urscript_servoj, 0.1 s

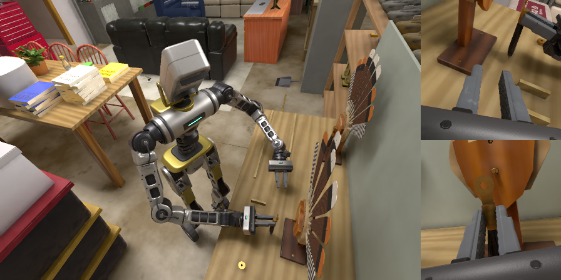R joints 31 20 -71 69 -120 -37 -22, 535 13 138, 77 60 21, 61 -79 3, 14. L joints 1 48 -23 102 -77 26 -65, 464 186 133, 62 -70 -34, -75 -66 0, 22. Torso joints 470. Base. Camera 686 -357 1015, -57 42 -71, 67 73 -10
servoj([0.5346, 0.3447, -1.2413, 1.2116, -2.0984, -0.6496, -0.3793]) # right
rq_move(222) # right
servoj([0.0094, 0.8316, -0.4005, 1.7826, -1.3483, 0.4568, -1.1331]) # left
rq_move(205) # left
set_torso([0.470])
set_base([0.000, 0.000, 0.0000])

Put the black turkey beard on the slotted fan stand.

servoj([0.4849, 0.1888, -1.1402, 1.1146, -2.0439, -0.6958, -0.5344]) # right
rq_move(255) # right
set_base([0.000, 0.000, -0.0003])
